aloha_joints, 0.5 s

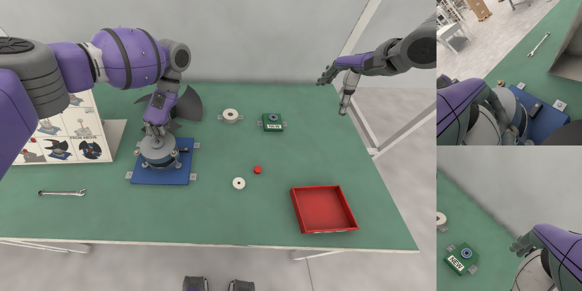R joints 100 66 -88 105 69 -56 33, 528 -265 209, 0 0 -100, 97 23 0, 96, tips 15 -12 123, 21 106 124, 4 106 125, -13 107 122. L joints 96 26 -102 64 97 -106 -161, 474 209 88, 7 3 -100, 93 -36 5, 3, tips 17 -34 106, 18 -60 108, 6 -43 75, -10 -40 66. Torso joints 504. Base. Head 4 55. Camera 114 5 537, 57 4 -82, 8 -100 0
[1.684, 0.453, -1.772, 1.124, 1.701, -1.845, -2.802, 0.03, 0.017, -0.034, 0.106, 0.018, -0.060, 0.108, 0.006, -0.043, 0.075, -0.010, -0.040, 0.066, 1.753, 1.144, -1.530, 1.834, 1.196, -0.972, 0.569, 1.00, 0.015, -0.012, 0.123, 0.021, 0.106, 0.124, 0.004, 0.106, 0.125, -0.013, 0.107, 0.122, 0.504, 0.000, 0.000, 0.000, 0.075, 0.962]

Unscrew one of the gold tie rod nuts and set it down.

[1.678, 0.450, -1.757, 1.079, 1.746, -1.842, -2.726, 0.01, 0.017, -0.032, 0.106, 0.018, -0.053, 0.108, 0.006, -0.043, 0.075, -0.010, -0.040, 0.066, 1.755, 1.144, -1.529, 1.834, 1.197, -0.973, 0.568, 1.00, 0.015, -0.012, 0.123, 0.021, 0.106, 0.124, 0.004, 0.106, 0.125, -0.013, 0.107, 0.122, 0.503, 0.000, 0.000, 0.000, 0.076, 0.961]
